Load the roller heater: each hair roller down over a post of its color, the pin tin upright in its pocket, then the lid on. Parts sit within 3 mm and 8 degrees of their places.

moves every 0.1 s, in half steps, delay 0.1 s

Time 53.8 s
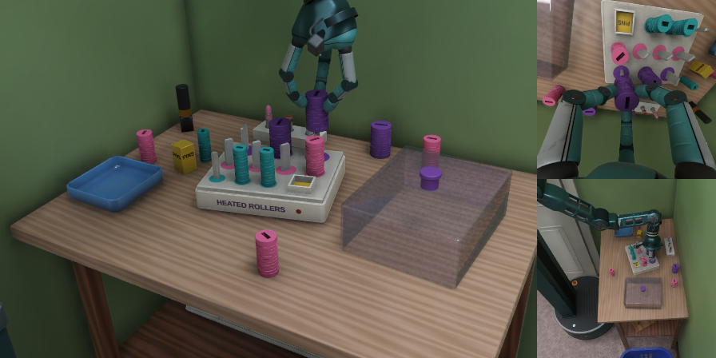C528 R513585475488599508427486567030t500476652i520512652m480512652e474521425

R500510500
R499510499
R499510499
R500510500
R500510500
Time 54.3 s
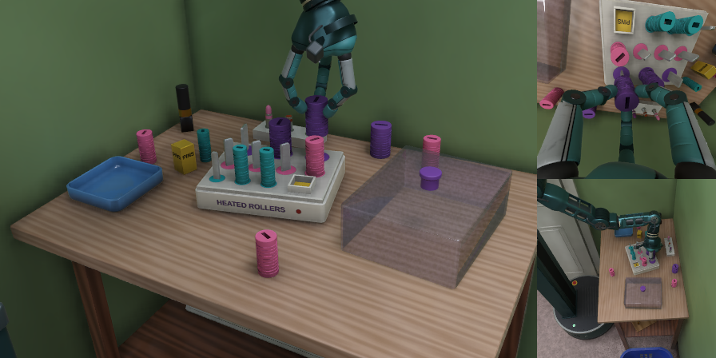C528 R513588475488599508428486567030t500476652i520512652m480512652e474521426

R500510500
R500510500
R500510500
R500510500
R500510500
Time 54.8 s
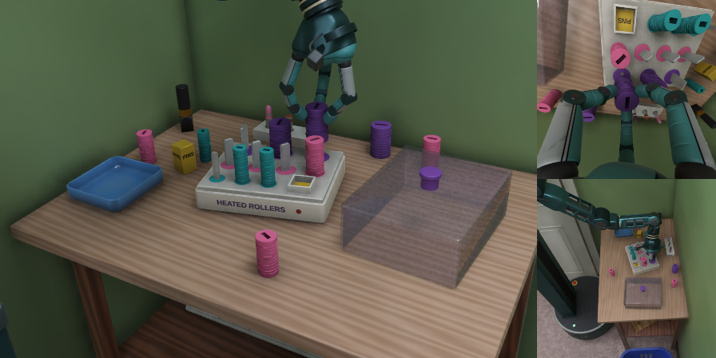C528 R513591476488599508428486567030t500476652i520512652m480512652e474520426

R500510500
R500510500t500510496i488492494m512492494
R500510500
R500510500
R500508500
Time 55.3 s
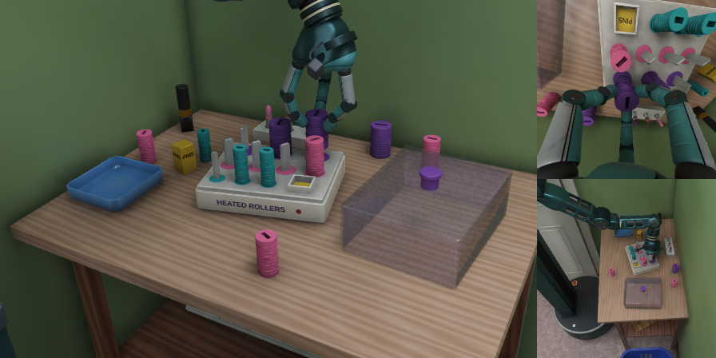C528 R513594475488599508428486567030t500476652i520512652m480512652e475520427

R500510500
R500510500
R500510500
R500510500
R500510500
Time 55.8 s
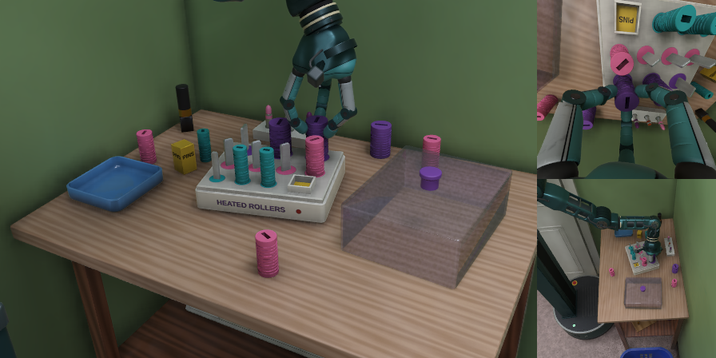C528 R513596476488599508428486567030t500476652i520512652m480512652e475519428

R500510500
hold
hold
hold
Rt500505498i494496498m506496498
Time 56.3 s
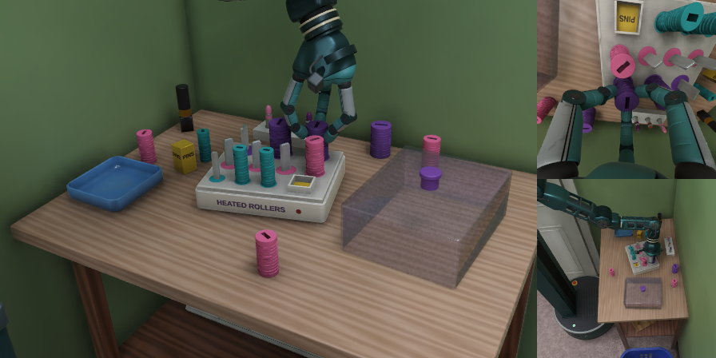C528 R513598476488599508428486567030t500476652i520512652m480512652e476518428

R500498500t500500499i499500500m501500500
R500496500t500499500i501500500m499500500
R500496500t500499500i501501500m499501500
R500494500t500498500i502501499m498501499
R500490500t500497500i502501500
R500482500t500497500i502501500m498501500
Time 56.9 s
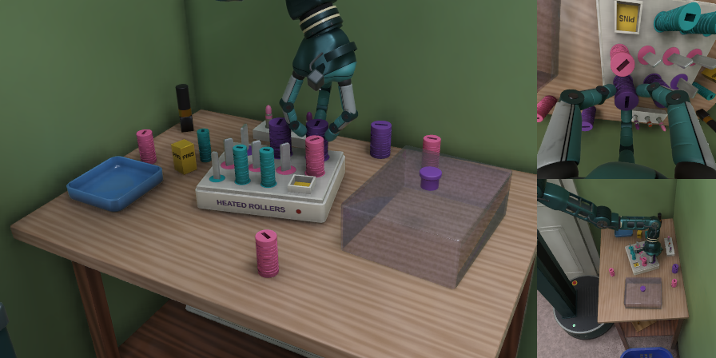C528 R513597476488599509428486567036t500473652i522513652m477513652e475518428

R501472501500498500500i503502500m498501500
R512458508501490496500m498501500
R525448517502482491500t500499501m498501501
R534446523504476490500i501501501m498501501
R538448527504472490500
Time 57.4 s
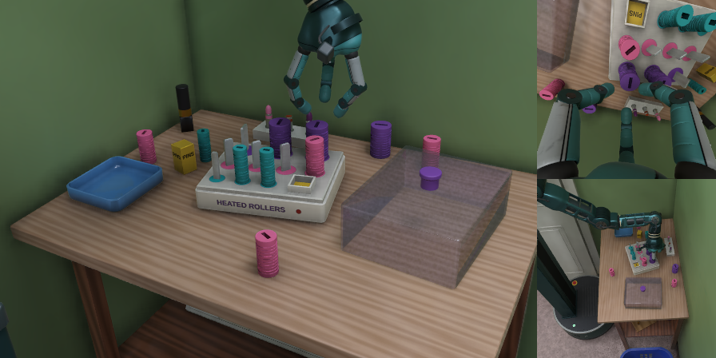C528 R517586478492599509421488560042t500470652i525515652m474515652e475520427

R539450528504470487500
R539454528504470487500
R541456526502470489500
R542456528502470489500
R539458528502470486500
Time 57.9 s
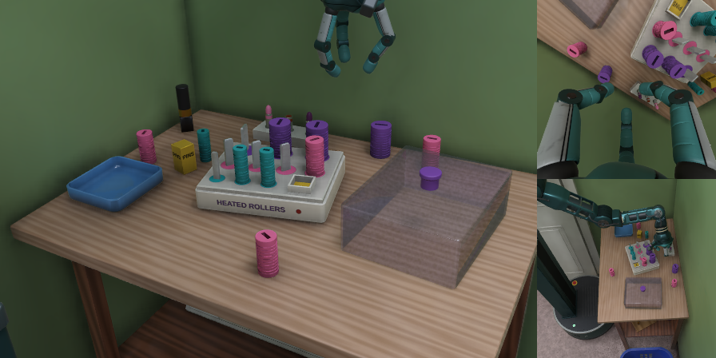C528 R528573486500599511406496535044t500470653i526515653m474515652e477516429

R539458528502470486500
R538458527501470487500
R537460525501472487500
R531468523501476490500
R526472519501482493500
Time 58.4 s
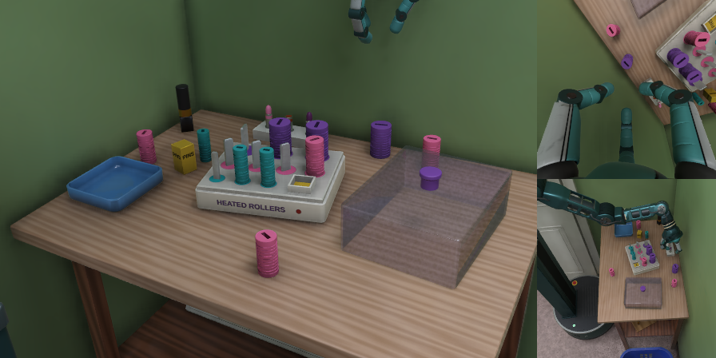C528 R539562494508599513401508507044t500470653i526515653m474515652e481511432

R517480511500488494500
R510490507500492494500
R504496504
hold
hold
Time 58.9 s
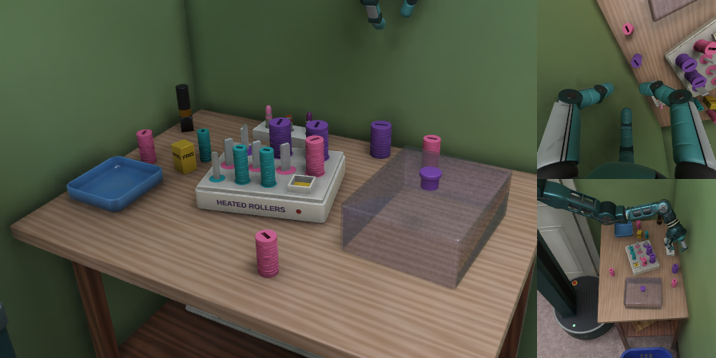C528 R542558496511598513401512499044t500470653i526515653m474515652e482508433

hold
R500504500
R500512500e500512500
R499522499e500526500
R499534499e501536499
R500544500e500538500
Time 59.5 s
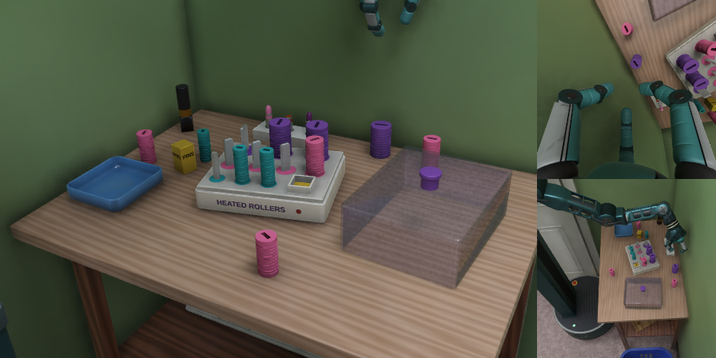C528 R542562496511598513401512499044t500470653i526515653m474515652e482511433

R500548500e500540500
R500546500e500540500
R500542500e500540500
R500536500e501538501
R500536500e501538501
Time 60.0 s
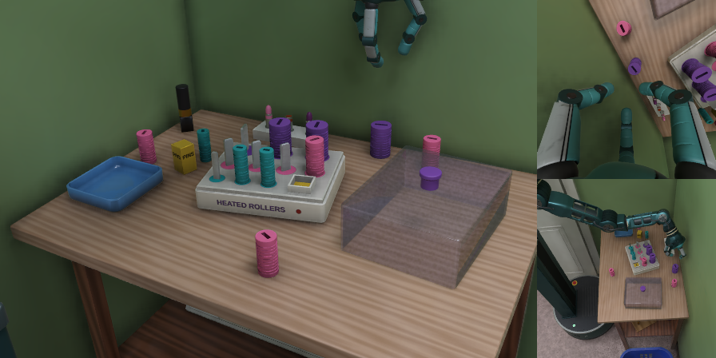C528 R542575496511598513401512499044t500470653i526515653m474515652e482522433

R500536500e501538501
R500538500e500538500
R500536500e501538501
R500538500e501538501
R500538500e501538501
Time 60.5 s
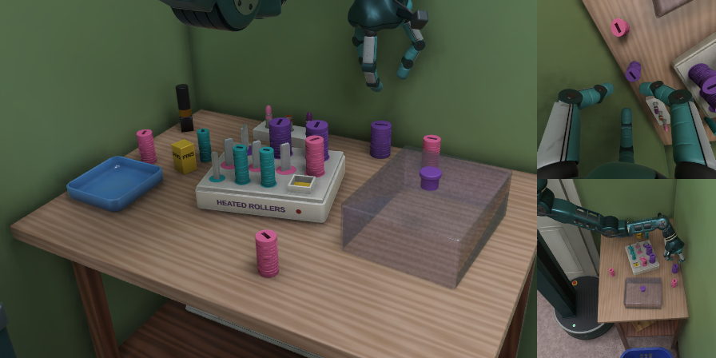C528 R542585496511598513401512499044t500470653i526515653m474515652e482532433

R500536500e500538500
R500536500e500538500
R500536500e500538500
R500540500e500538500
R500536500e500538500
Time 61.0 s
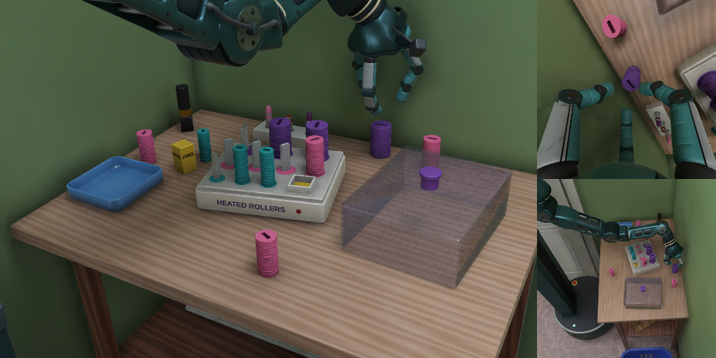C528 R542596496511598513401512499044t500470653i526515653m474515652e482543433

R500526500e501538501
R500514500e501526501
hold
hold
hold
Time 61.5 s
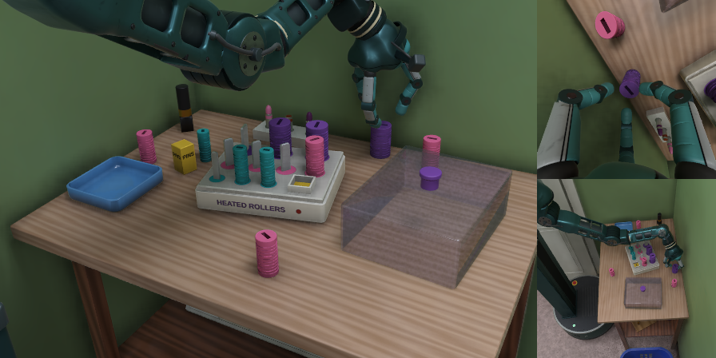C528 R542600496511598513401512499044t500470653i526515653m474515652e482551433

hold
R499516501
R499528501500500503500
R499534501
R500532500
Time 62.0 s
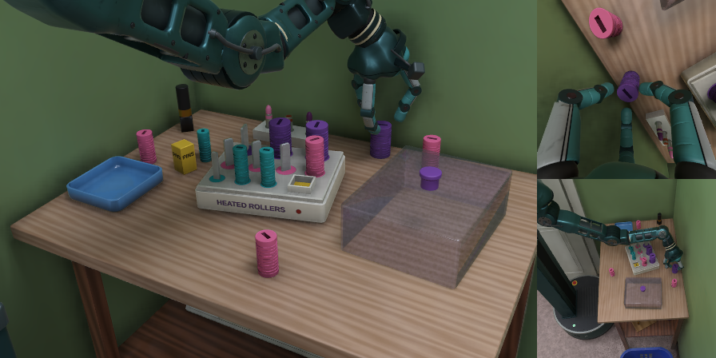C528 R542604496510599513401510499044t500470653i526515653m474515652e482550433

R500524500
R500514500
R500506500
hold
hold
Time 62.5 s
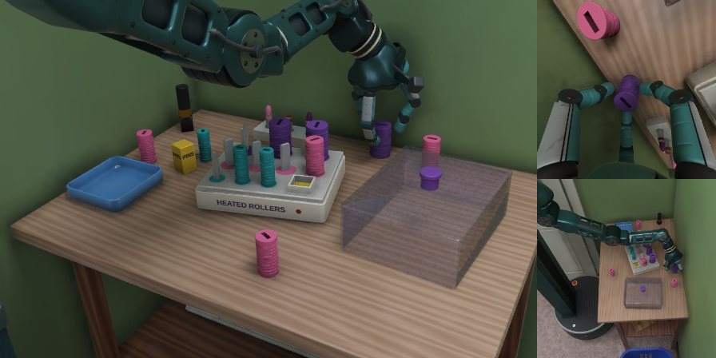C528 R542609496510599513401510499044t500470653i526515653m474515652e483550433

hold
Rt500506500i495497500m504497500
hold
Rt500506500i495497500m504497500
Rt500506500i495497500m504497500
Rt500501500i499499500m505497500
Rt500504498i495497497m504498498
Rt500508496i490494495m509495496
